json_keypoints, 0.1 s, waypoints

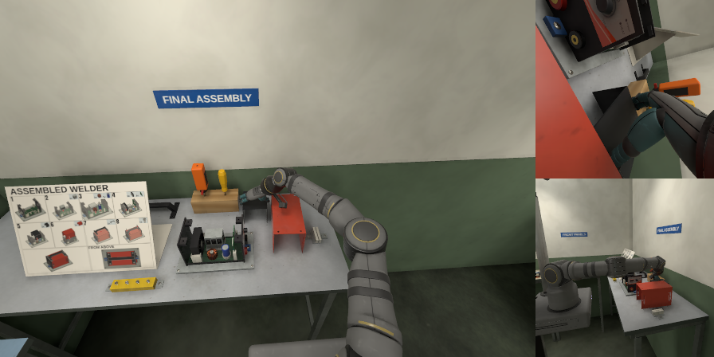R 648 164 78, 42 0 -91, -1 100 0, 81, tips 12 -14 102, 18 94 101, 3 90 105. Base. Camera 25 153 715, 77 -5 -64, -7 -100 0
{"arm": {"points": [597.5, 163.5, 186.4, 648.7, 113.2, 77.8, 647.5, 213.8, 77.3], "thumb": [12.1, -13.6, 101.6], "index": [17.8, 93.9, 100.7], "middle": [3.4, 90.3, 105.1]}, "base": [0.0, 0.0, 0.000]}

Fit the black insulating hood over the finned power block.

{"arm": {"points": [597.8, 165.0, 198.2, 648.8, 115.1, 90.0, 647.8, 213.1, 88.8], "thumb": [12.4, -4.6, 103.8], "index": [17.8, 89.0, 102.5], "middle": [3.4, 81.2, 106.2]}, "base": [0.0, 0.1, 0.000]}
